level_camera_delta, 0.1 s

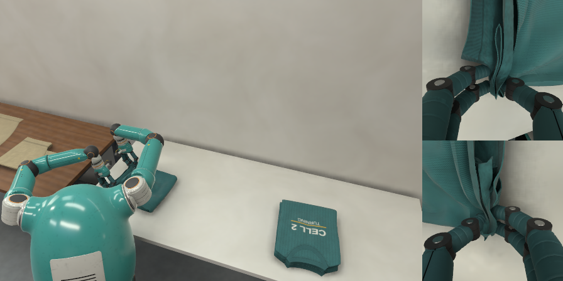R -432 1281 1481, 29 95 -13, -87 32 37, 1, tips 0 -14 147, 12 5 147, -12 5 147. L -512 1281 1282, 30 95 -13, 87 -32 -38, 4, tips 0 13 146, 12 -10 146, -12 -6 147. Base. Camera 1319, 1 60 80, 100 -2 0

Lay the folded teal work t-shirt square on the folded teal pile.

R507485496500497502499t500520491i500487494m500487493 L507485496500497502496t500484493i500511495m500513494 B500500500
